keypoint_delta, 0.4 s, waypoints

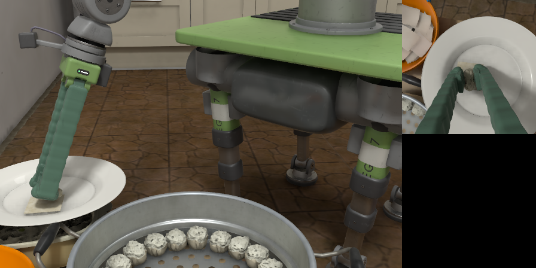R -262 366 676, -33 92 -19, -39 5 92, 19. Camera 682, 0 38 92, 100 0 0

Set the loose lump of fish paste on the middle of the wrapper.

R500500500508499482493501517
